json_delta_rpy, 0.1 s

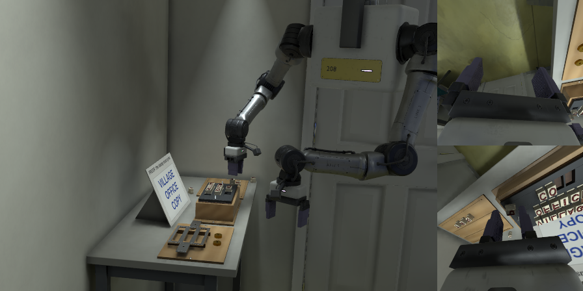R 103 -437 136, 0 0 -100, 99 16 0, 32. L 449 -2 138, 0 0 -100, 0 -100 0, 94. Base. Camera 1644 666 612, -78 -60 -19, -62 79 3

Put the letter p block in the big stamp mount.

{"right": {"position": {"x": -0.6, "y": -0.2, "z": -2.6}}}
